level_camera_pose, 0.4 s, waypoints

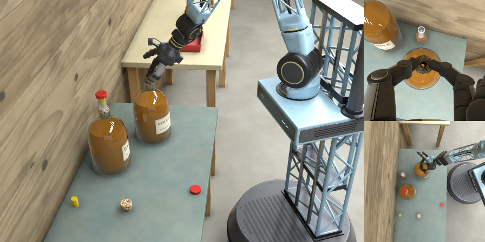R -167 946 1710, -62 79 0, -5 -4 100, 19, tips 0 -24 175, 30 124 157, 0 18 175, -30 124 157. Camera 1254, -2 57 82, 100 3 0
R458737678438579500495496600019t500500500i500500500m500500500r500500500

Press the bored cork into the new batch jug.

R458739677440580499495497600000t500511496i500494504m500487496r500494504
